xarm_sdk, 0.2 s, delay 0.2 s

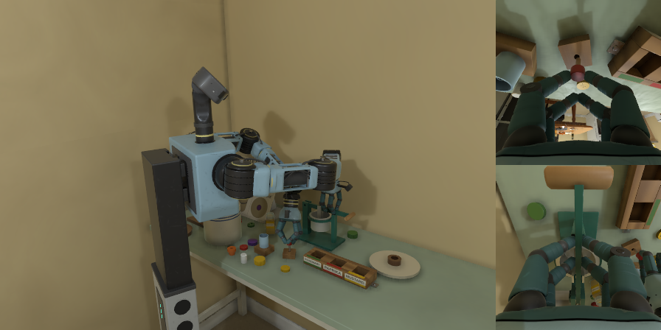R 560 -35 159, 0 -1 -100, -93 -36 0, 3, tips 18 -9 130, 19 10 130, -19 9 131, -19 -9 130. L 349 -40 76, -26 -25 -93, 64 -77 3, 16, tips 19 15 131, 19 -17 131, -19 -6 128, -19 5 128. Base. Camera -322 -1136 778, 41 87 -29, 90 -44 -5
right.set_servo_cartesian([560.0, -34.6, 158.8, 179.9, -0.3, -68.9])
right.set_gripper_position(20)
right.move_thumb(18.4, -9.0, 130.2)
right.move_index(18.6, 9.8, 130.3)
right.move_middle(-18.6, 9.1, 130.6)
right.move_ring(-18.6, -9.4, 130.5)
left.set_servo_cartesian([348.8, -39.7, 75.9, 178.2, 21.4, 39.1])
left.set_gripper_position(119)
left.move_thumb(18.6, 14.7, 130.6)
left.move_index(18.6, -17.1, 130.9)
left.move_middle(-18.6, -5.9, 127.5)
left.move_ring(-18.6, 5.2, 127.6)
base.move(0.0, 0.0, 0.0)

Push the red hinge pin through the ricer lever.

right.set_servo_cartesian([560.1, -34.4, 159.1, 179.9, -0.3, -68.9])
right.set_gripper_position(0)
right.move_thumb(18.4, 9.2, 121.0)
right.move_index(18.6, -19.8, 110.9)
right.move_middle(-18.6, -21.5, 110.4)
right.move_ring(-18.6, 20.3, 111.2)
left.set_servo_cartesian([350.8, -62.4, 139.4, 147.3, 30.8, 16.0])
left.set_gripper_position(7)
left.move_thumb(18.6, 0.7, 124.6)
left.move_index(18.6, 6.0, 120.8)
left.move_middle(-18.6, 5.2, 121.5)
left.move_ring(-18.6, -5.8, 121.6)
